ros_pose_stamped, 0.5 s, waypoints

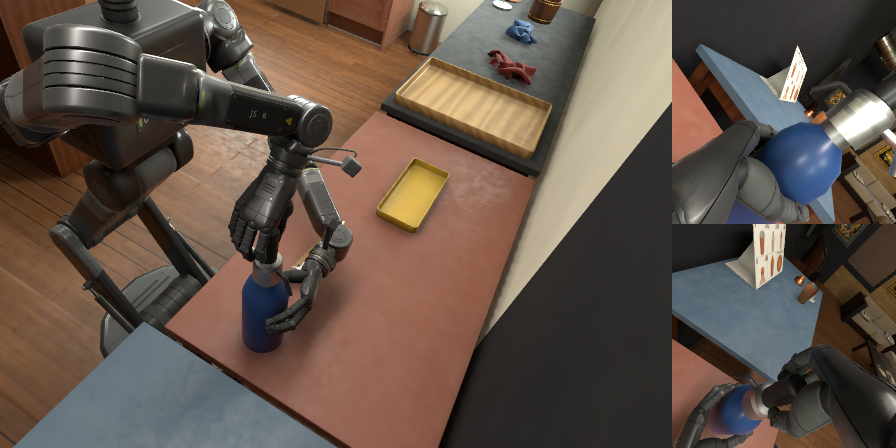R 431 -149 310, 0 0 -100, 0 -100 0, 36, tips 15 23 124, 21 72 125, 4 74 125, -13 73 121, -28 74 110. L 432 -150 137, -64 -76 -8, -77 64 0, 85, tips 15 2 125, 21 -97 125, 4 -98 125, -13 -98 122, -29 -95 107. Base. Camera 692 -581 918, -22 65 -72, 87 47 15
right_pose: {position: {x: 0.4309, y: -0.1489, z: 0.3096}, orientation: {x: 1.000, y: 0.002, z: 0.000, w: 0.001}}
right_gripper: {position: 0.0358}
right_thumb: {thumb_x: 0.0151, thumb_y: 0.0226, thumb_z: 0.1243}
right_index: {index_x: 0.0212, index_y: 0.0724, index_z: 0.1255}
right_middle: {middle_x: 0.0039, middle_y: 0.0744, middle_z: 0.1251}
right_ring: {ring_x: -0.0129, ring_y: 0.0726, ring_z: 0.1213}
right_little: {little_x: -0.0279, little_y: 0.0745, little_z: 0.1095}
left_pose: {position: {x: 0.4324, y: -0.1496, z: 0.1367}, orientation: {x: 0.312, y: -0.667, z: 0.287, w: 0.613}}
left_gripper: {position: 0.0846}
left_thumb: {thumb_x: 0.0152, thumb_y: 0.0022, thumb_z: 0.1245}
left_index: {index_x: 0.0208, index_y: -0.0973, index_z: 0.1252}
left_middle: {middle_x: 0.0038, middle_y: -0.0975, middle_z: 0.1254}
left_ring: {ring_x: -0.0128, ring_y: -0.0977, ring_z: 0.1220}
left_little: {little_x: -0.0286, little_y: -0.0952, little_z: 0.1069}
base: {forward: 0.0000, left: 0.0000, turn_left: 0.000}

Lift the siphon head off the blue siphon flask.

right_pose: {position: {x: 0.4309, y: -0.1479, z: 0.3099}, orientation: {x: 0.990, y: -0.139, z: -0.001, w: 0.001}}
right_gripper: {position: 0.0231}
right_thumb: {thumb_x: 0.0152, thumb_y: 0.0278, thumb_z: 0.1243}
right_index: {index_x: 0.0212, index_y: 0.0676, index_z: 0.1254}
right_middle: {middle_x: 0.0039, middle_y: 0.0654, middle_z: 0.1252}
right_ring: {ring_x: -0.0129, ring_y: 0.0641, ring_z: 0.1213}
right_little: {little_x: -0.0279, little_y: 0.0654, little_z: 0.1096}
left_pose: {position: {x: 0.4324, y: -0.1491, z: 0.1367}, orientation: {x: 0.313, y: -0.666, z: 0.286, w: 0.614}}
left_gripper: {position: 0.0694}
left_thumb: {thumb_x: 0.0162, thumb_y: -0.0425, thumb_z: 0.1205}
left_index: {index_x: 0.0202, index_y: -0.0745, index_z: 0.1268}
left_middle: {middle_x: 0.0044, middle_y: -0.0836, middle_z: 0.1245}
left_ring: {ring_x: -0.0127, ring_y: -0.0915, ring_z: 0.1228}
left_little: {little_x: -0.0276, little_y: -0.0912, little_z: 0.1089}
base: {forward: 0.0000, left: 0.0001, turn_left: 0.000}
